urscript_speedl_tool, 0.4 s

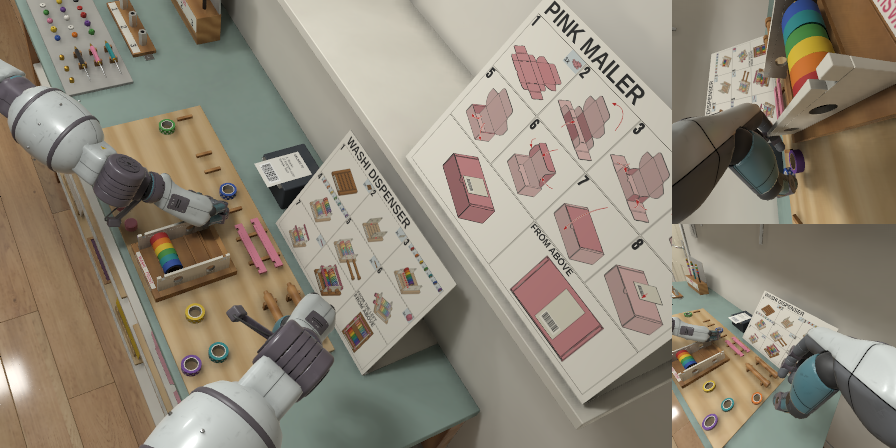R 87 1093 599, -24 95 20, 64 0 77, 26, tips 21 35 153, 30 81 155, 6 81 155. L -77 1343 1058, 35 64 68, -89 1 46, 29, tips 21 -24 153, 22 -92 155, 9 -54 92. Base. Camera 1388, 12 79 61, 99 -16 0

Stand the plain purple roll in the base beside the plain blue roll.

speedl(in_tool([0.000, 0.000, 0.000, 0.00, 0.00, 0.00]), a=5) # right
rq_move(199) # right
set_thumb([0.000, 0.000, 0.000]) # right
set_index([0.000, 0.000, 0.000]) # right
set_middle([0.000, 0.000, 0.000]) # right
speedl(in_tool([0.027, 0.000, 0.024, 0.00, 0.00, 0.00]), a=5) # left
rq_move(192) # left
set_thumb([0.000, 0.000, 0.000]) # left
set_index([0.000, 0.000, 0.000]) # left
set_middle([0.000, 0.000, 0.000]) # left
set_base([0.000, 0.000, 0.000])
